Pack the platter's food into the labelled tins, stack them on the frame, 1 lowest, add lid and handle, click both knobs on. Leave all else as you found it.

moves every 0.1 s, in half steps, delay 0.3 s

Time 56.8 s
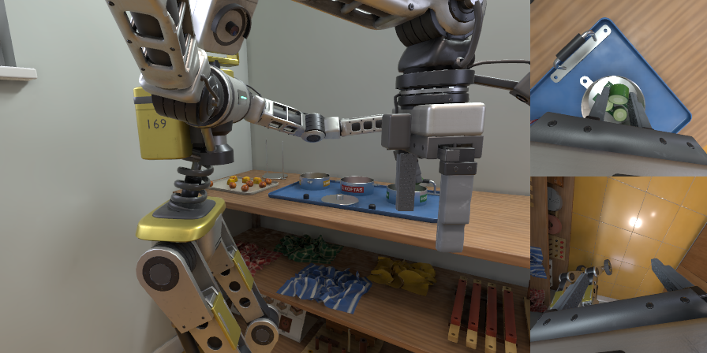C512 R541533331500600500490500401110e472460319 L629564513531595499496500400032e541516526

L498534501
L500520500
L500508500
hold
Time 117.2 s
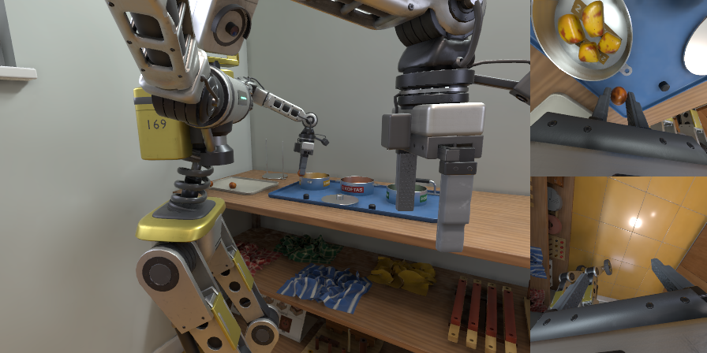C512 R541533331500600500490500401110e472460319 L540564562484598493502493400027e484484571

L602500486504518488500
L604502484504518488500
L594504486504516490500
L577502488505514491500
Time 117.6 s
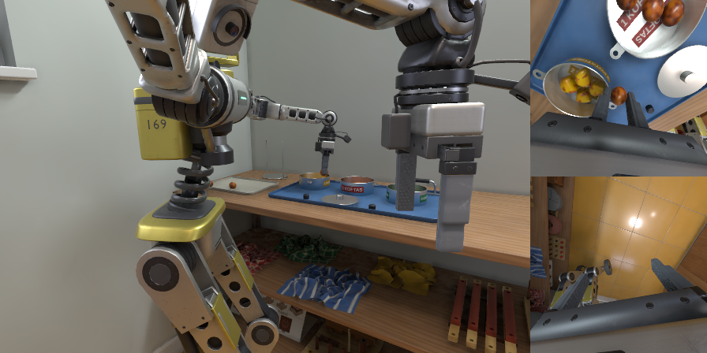C512 R541533331500600500490500401110e472460319 L563564559493600496487495401027e497503568

L551502492504508494500
L523502497
L504500500499502498500
L498500501
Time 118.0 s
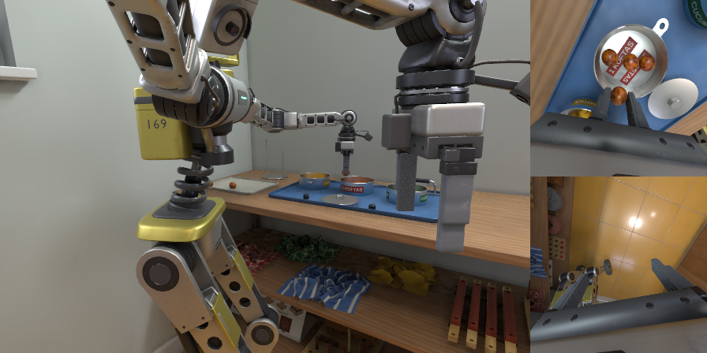C512 R541533331500600500490500401110e472460319 L581564556499600500476499403028e511511560

hold
L500512500
L501534502
L499550503
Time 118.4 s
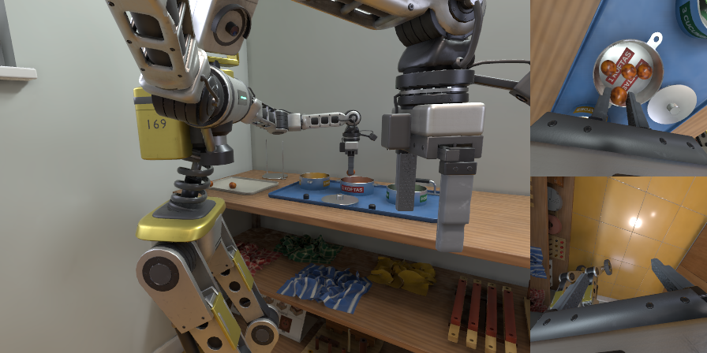C512 R541533331500600500490500401110e472460319 L583564556500600500475500403028e511511560

L500554500
L499548498
L500536500
L500522500
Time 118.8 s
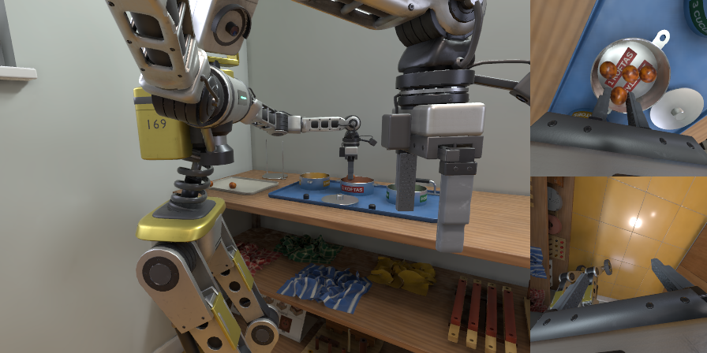C512 R541533331500600500490500401110e472460319 L583572556500600499475499403028e511514559

L500508500
hold
hold
L498500501500500500510
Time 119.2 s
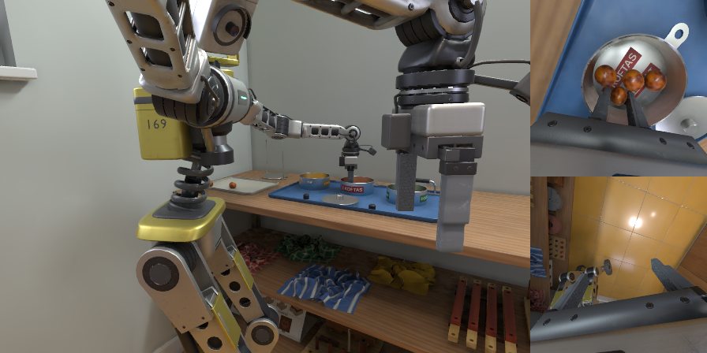C512 R541533331500600500490500401110e472460319 L583579556500600500475500403028e511516558

L498494501500500500509
L500472500
L500446500
L486426503501496502500
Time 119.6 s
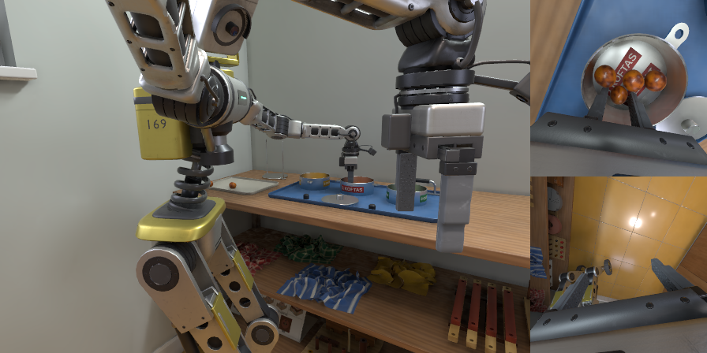C512 R541533331500600500490500401110e472460319 L583578556500600500475500403037e511515559

L466420507499494503500
L436440513496488506500
L411466519495484509500
L401482521496482510500
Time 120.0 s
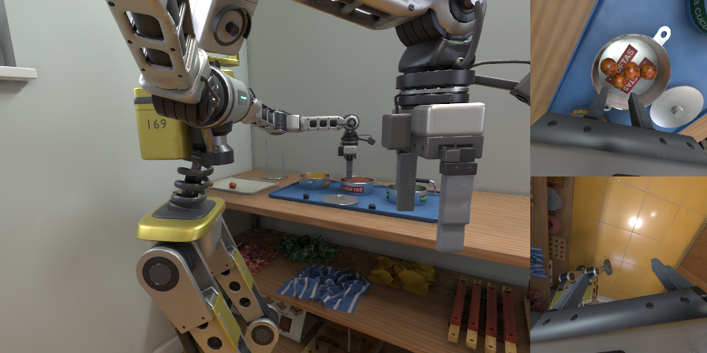C512 R541533331500600500490500401110e472460319 L579564557499600499477499403037e508509562

L396486521496482510500
L396488521496482510500
L396488521496480510503
L396490521496480510500
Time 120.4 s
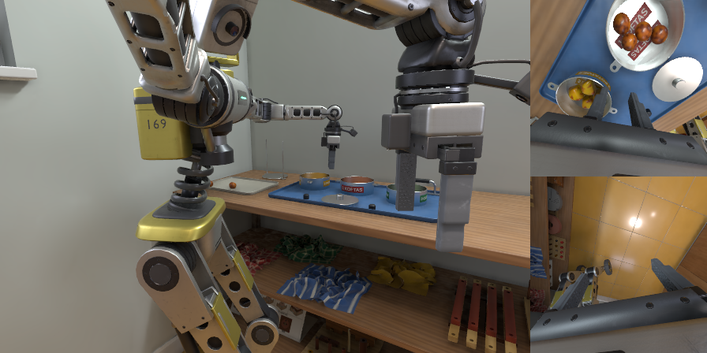C512 R541533331500600500490500401110e472460319 L561558561494600497489496401037e495500569

L397492523496482510500
L395496523496482510500e446432483
L398500524498480512500e447444481
L398504524498482512500e452450478
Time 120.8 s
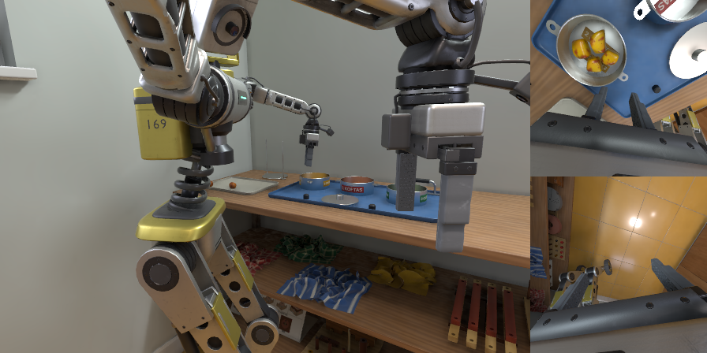C512 R541533331500600500490500401110e472460319 L535556566486599492505492400040e476473569

L398508524498482512500e459458478
L398512526498482512500e464468480
L399514528498482512500e469476482
L401518527501484513500e475480486
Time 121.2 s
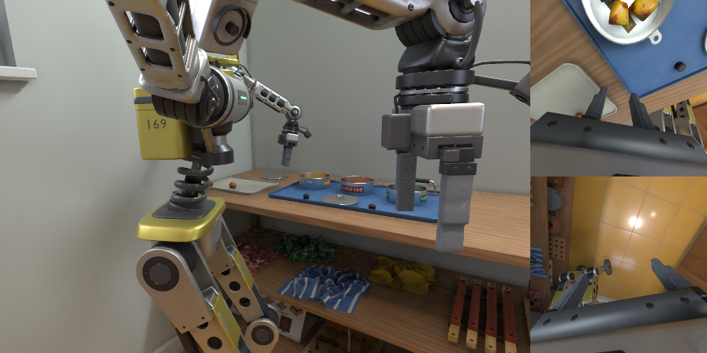C512 R541533331500600500490500401110e472460319 L512557571480597488521492402040e465462565

L401522527501484513500e478488489
L401526527501482513500
L404528528500482511503
L404528528500484511500
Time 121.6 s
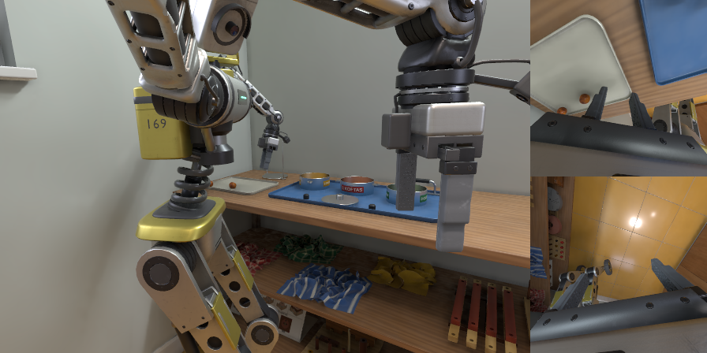C512 R541533331500600500490500401110e472460319 L490561577473595484534494406040e459458561

L407528527501484513500
L419526524501488513500
L438520519501490508500
L465510510
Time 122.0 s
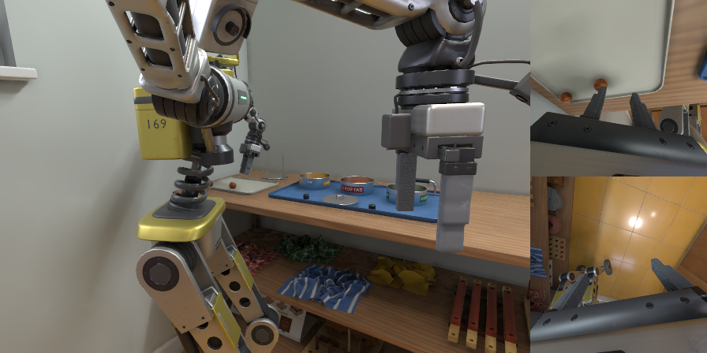C512 R541533331500600500490500401110e472460319 L468567583468592480547497412043e457459561

hold
hold
L502500499501500502500
L500500500
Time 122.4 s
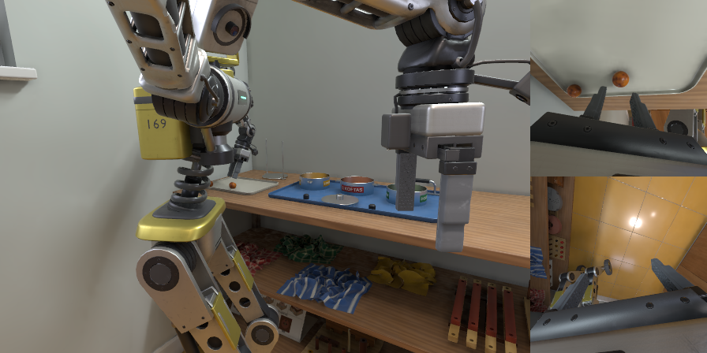C512 R541533331500600500490500401110e472460319 L460570586465591479551499414043e457460562

hold
L500504500
L500524500
L502544499500500500497e509532516
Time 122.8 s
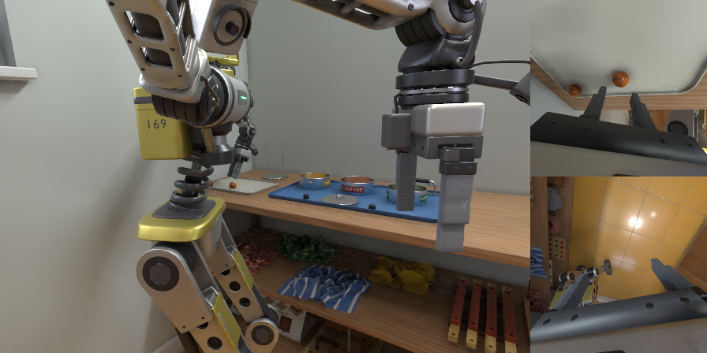C512 R541533331500600500490500401110e472460319 L460570586465591479551500414043e458460562

L502548499
L500538500
L500520500500500500497
hold
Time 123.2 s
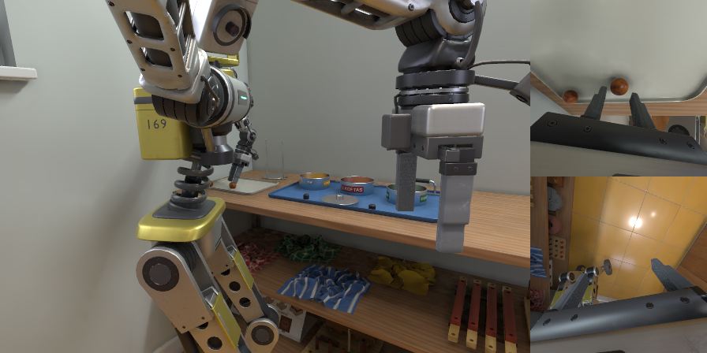C512 R541533331500600500490500401110e472460319 L460578585465591479551500414040e460466565

L500500500500500500497
hold
L500500500500500500497
hold
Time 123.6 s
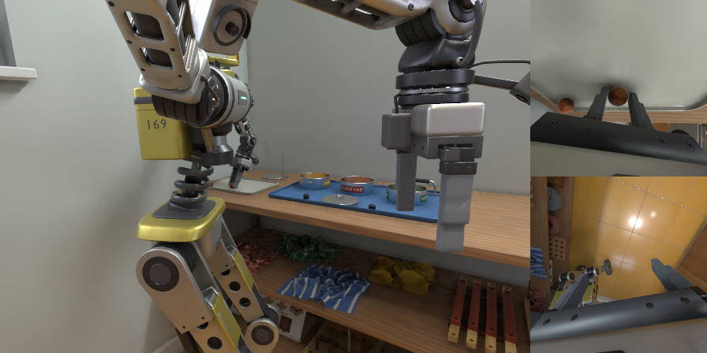C512 R541533331500600500490500401110e472460319 L460580585465591479551500414034e461468566

L500494500
L504470498
L514446497501502497500
L545448488502504495497
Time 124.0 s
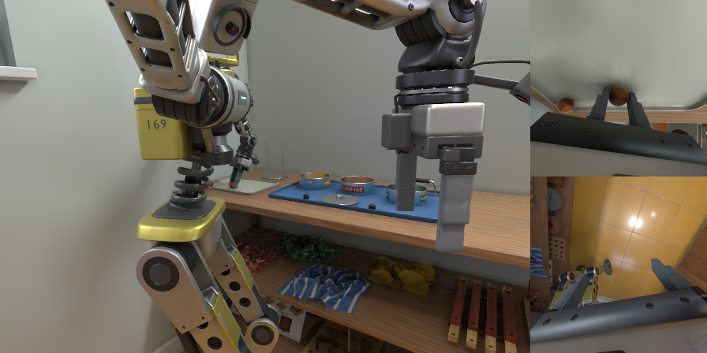C512 R541533331500600500490500401110e472460319 L460580585465591479551500414031e461467566

L580462480501508493496
L600478474499510492500e509494501
L604488475500510489500e511506506
L606492474500510489500e519512510
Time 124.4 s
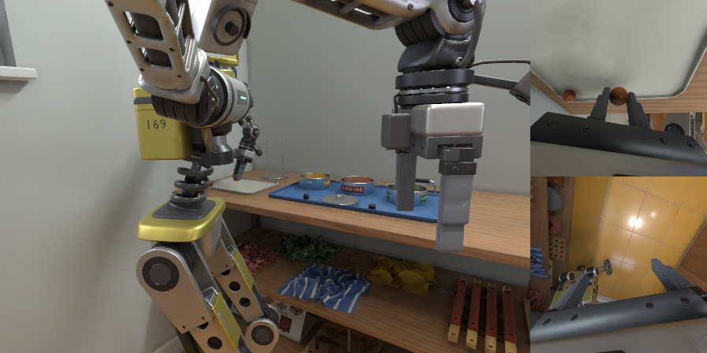C512 R541533331500600500490500401110e472460319 L470569583467593481548499412029e459460562

L605492472501512491500e524516512
L605492472502512488500
L605492472502510488500
L606492474501510491500
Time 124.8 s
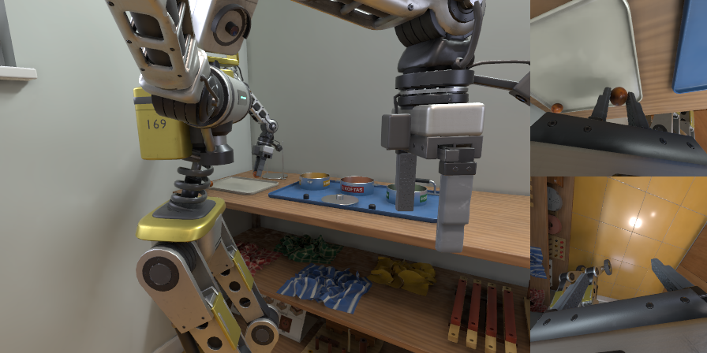C512 R541533331500600500490500401110e472460319 L493567577473595484540496408028e463462565

L606494474501510491500
L606494474503512490500
L606494474503512490500
L606496474503510490500
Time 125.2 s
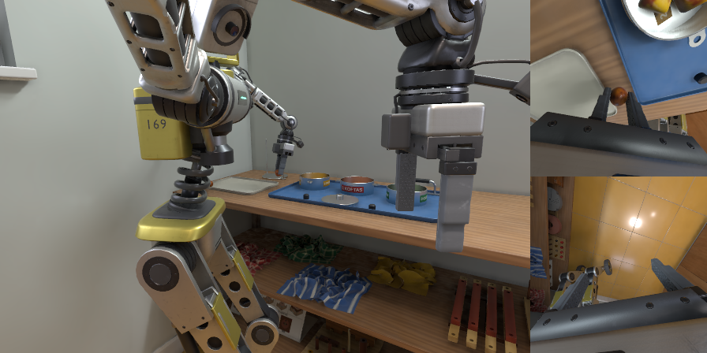C512 R541533331500600500490500401110e472460319 L517565571478597487532495405028e471469568

L606498474503510490500
L606498474504512490500
L607498471504512490500
L607498471503512490500
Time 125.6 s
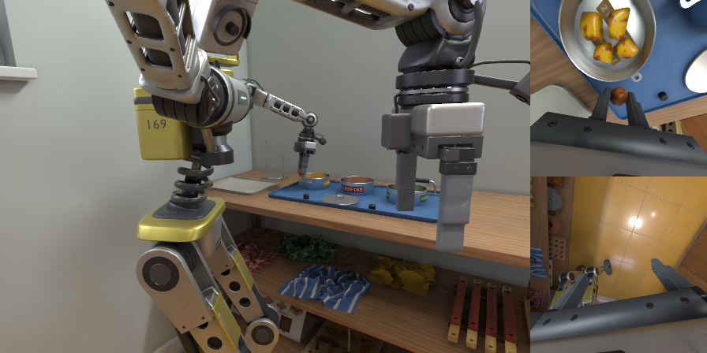C512 R541533331500600500490500401110e472460319 L541564565484598491523495403028e482483571

L606498474503512490500e578572475
L606500474504512490500e581560465
L608500473504512490500e583552455
L605504472505512491500e588540447
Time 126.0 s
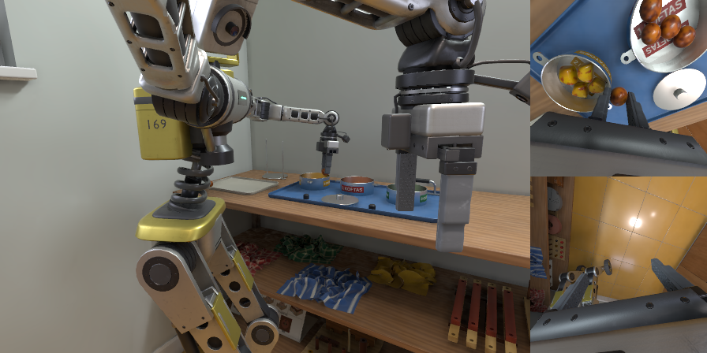C512 R541533331500600500490500401110e472460319 L564564560491599494514495401028e498502568

L603504473505512491500
L590502476505510491500
L570502482504508494500
L540502492502504495500
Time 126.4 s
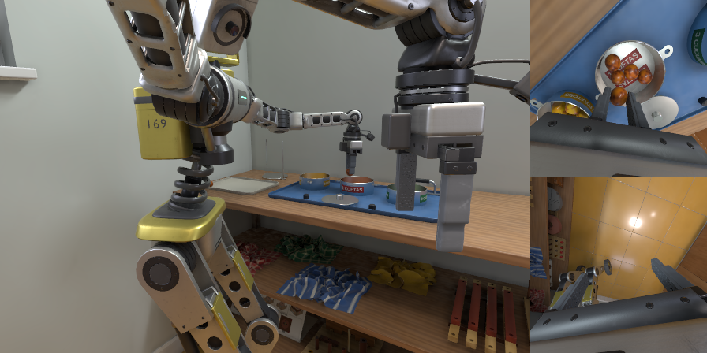C512 R541533331500600500490500401110e472460319 L588564553497600498505498400028e518511556

hold
hold
hold
L500524500
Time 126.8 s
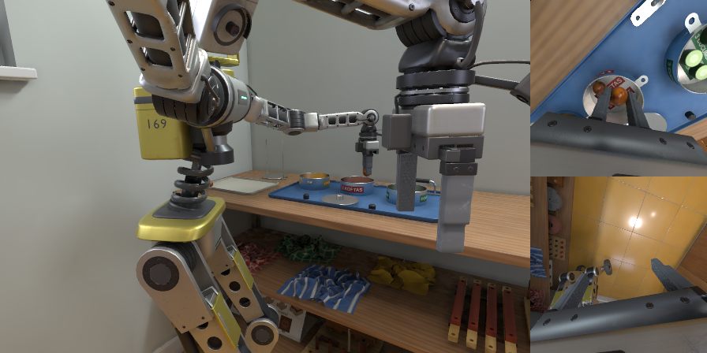C512 R541533331500600500490500401110e472460319 L598564551500600500501500400028e526511549

L500546500
L500556500
L500552500
L498542501
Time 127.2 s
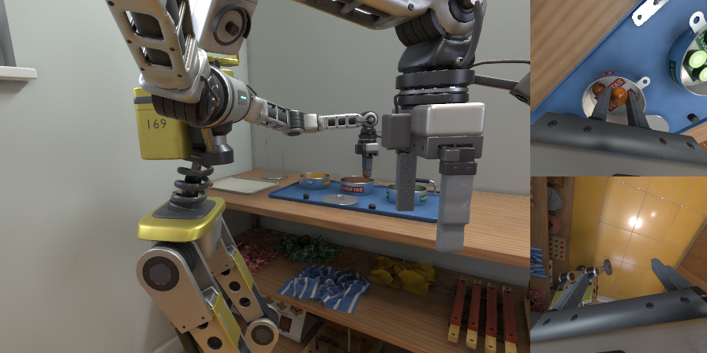C512 R541533331500600500490500401110e472460319 L598569551500600500501500400028e525513549

L498528501
L500514500
hold
hold
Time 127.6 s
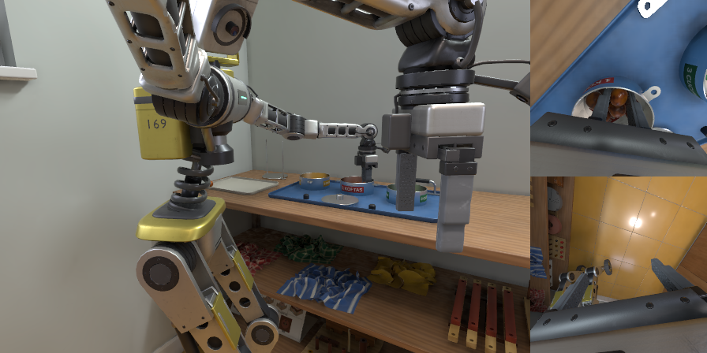C512 R541533331500600500490500401110e472460319 L597578551500600500501500400028e526516547

L502500499500500500509
L502494499
L500472500
L494446502
L471436508500500504500
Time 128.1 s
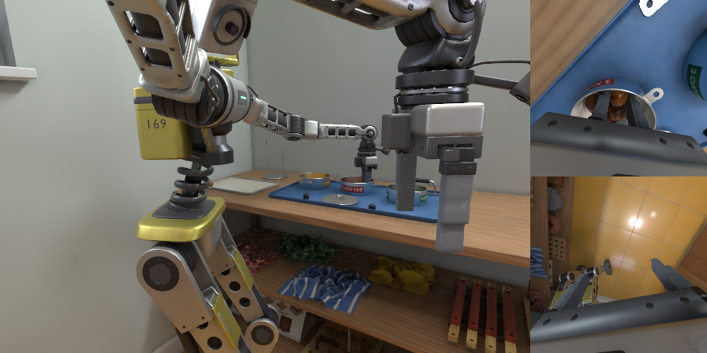C512 R541533331500600500490500401110e472460319 L597579551500600500501500400037e526516547

L442438517499498507500
L417462525497498510500
L400488530498498512500
L395498530498496512500
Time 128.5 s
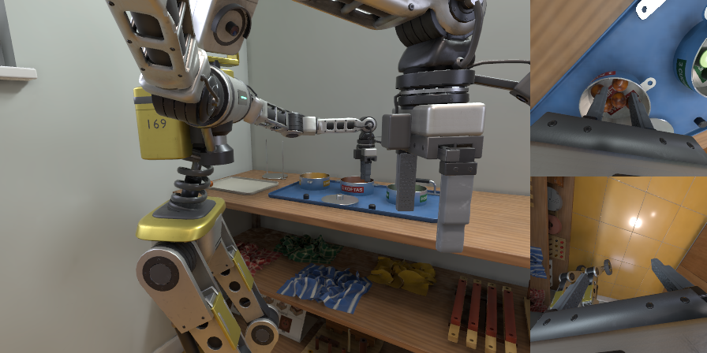C512 R541533331500600500490500401110e472460319 L593567552498600500501500400037e520512554

L395498530496496512500
L394498530496498512500
L394500530499498513500
L395500530499496513500
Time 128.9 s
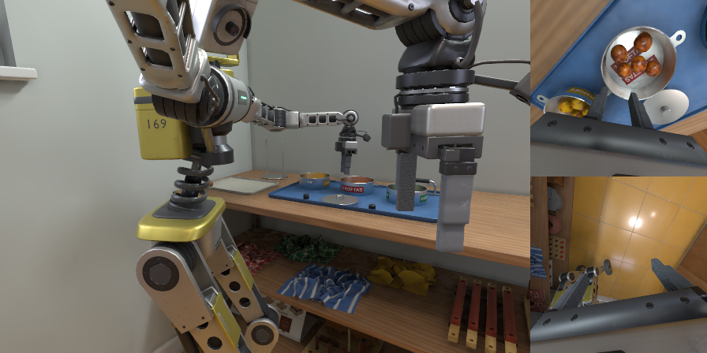C512 R541533331500600500490500401110e472460319 L572564559491600499504499400037e503505566

L395498530496496512503
L395498530496498512500
L395498530498498512500
L395500530499496513500
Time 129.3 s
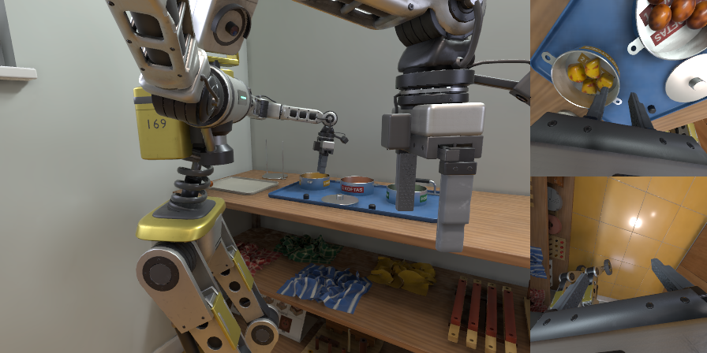C512 R541533331500600500490500401110e472460319 L548563565482598497506498400037e487490571

L396500531499496513500
L396502531498498512500e458450487
L397502529498498512500
L397502529498498512500
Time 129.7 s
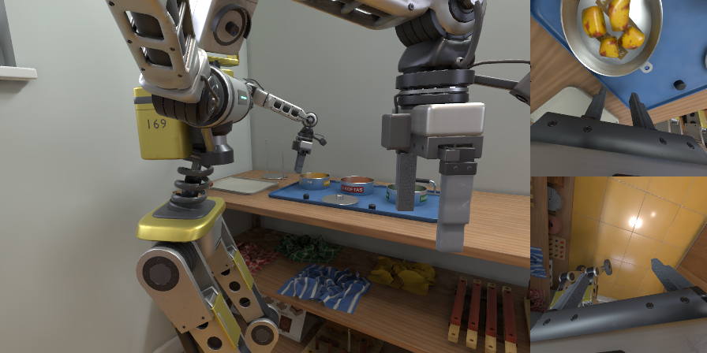C512 R541533331500600500490500401110e472460319 L525563572473596495509498400040e476473569

L396502531499498513500
L396502531499498513500
L395504530501498513500
L397506529500496511500
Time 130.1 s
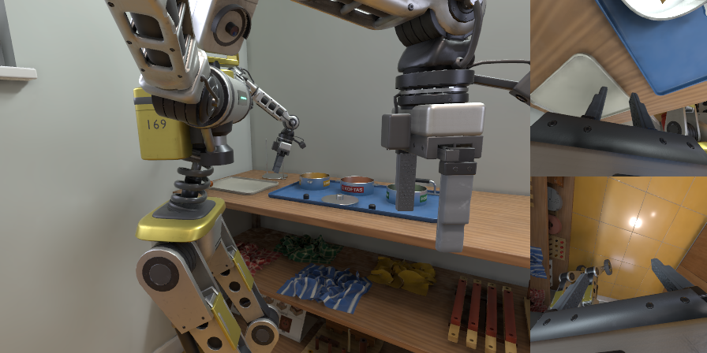C512 R541533331500600500490500401110e472460319 L502564579465593494510497401040e468464566

L398506531498496512500e480490493
L398506531499498513500e481496495
L398506531501498513500
L398508531500498511500
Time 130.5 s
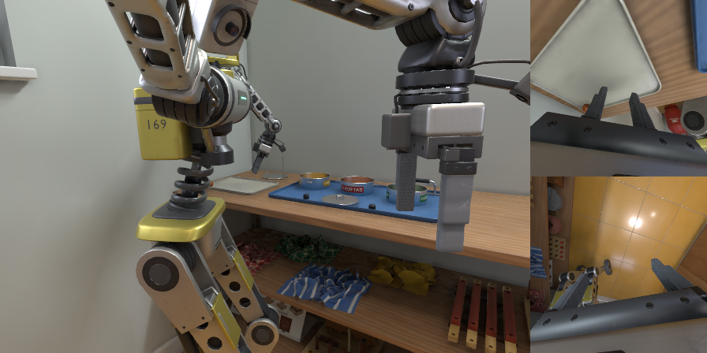C512 R541533331500600500490500401110e472460319 L479565585457590492513498401040e464460563

L398508531500498511503
L397510529501498513500
L401510527501498513500
L415508526500498511500e492520507
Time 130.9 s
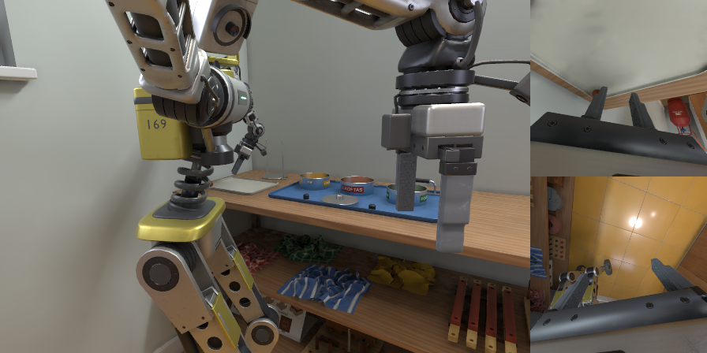C512 R541533331500600500490500401110e472460319 L455567592449585491515498401040e462460563

L433506521499500509500e490520506
L463504511500500504500
hold
L500500500
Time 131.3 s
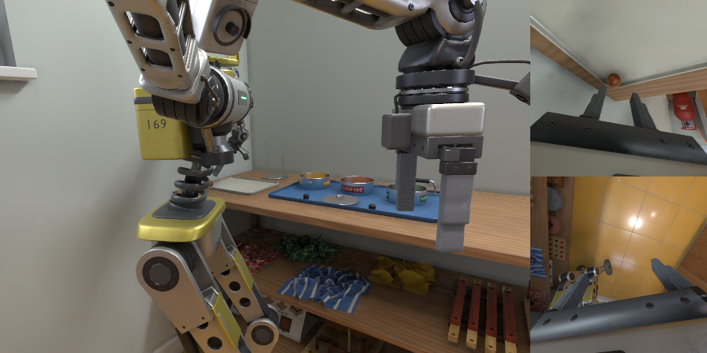C512 R541533331500600500490500401110e472460319 L435569598442581490517500401043e460464565

L500500500
L500504500
L500526500
L497548499500500500497
